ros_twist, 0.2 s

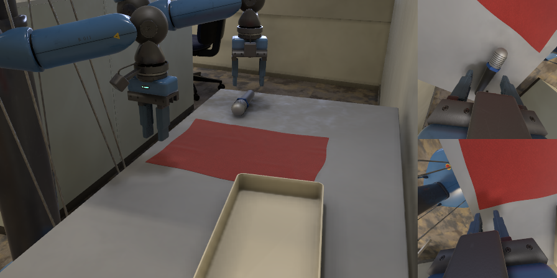R 335 -124 74, 0 -1 -100, 97 -24 0, 28. L 483 246 90, 0 0 -100, -98 -18 0, 64. Base. Camera 631 -904 428, -20 89 -41, 98 22 -1

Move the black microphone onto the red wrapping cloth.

right_twist: {linear: {x: -0.035, y: 0.031, z: -0.019}, angular: {x: 0.02, y: 0.01, z: 0.26}}
right_gripper: {position: 0.028}
left_twist: {linear: {x: -0.043, y: 0.057, z: -0.055}, angular: {x: -0.01, y: 0.00, z: -0.80}}
left_gripper: {position: 0.064}
cmd_vel: {linear: {x: 0.000, y: 0.000}, angular: {z: 0.00}}
